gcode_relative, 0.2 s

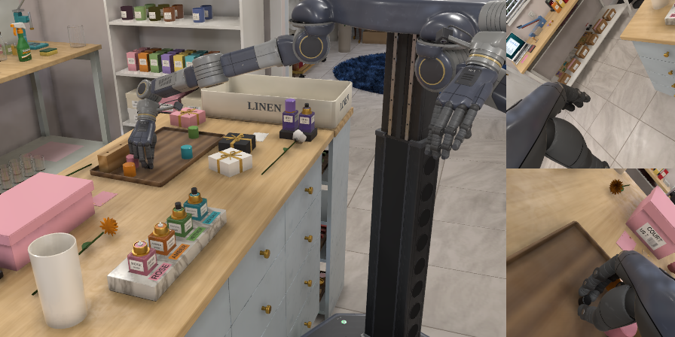R 423 -601 22, 2 1 -100, 77 64 2, 9, tips 14 32 125, 24 55 126, 7 56 126, -10 40 66, -22 39 60. L 356 400 350, 0 0 -100, -100 0 0, 96, tips 15 12 123, 21 -106 124, 4 -106 125, -13 -107 122, -28 -104 102. Base. Camera 1259 902 737, -59 -70 -40, -75 66 -3

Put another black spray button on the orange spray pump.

T1 G91 G1 X0.0 Y0.0 Z0.0 A0.0 B0.0 C0.0 S0.0
T1 M100 (thumb) 1.7 11.9 -4.4
T1 M100 (index) -1.1 -6.7 -2.1
T1 M100 (middle) -0.7 0.5 -2.4
T1 M100 (ring) 0.1 0.1 -2.2
T1 M100 (little) 0.8 0.1 -3.0
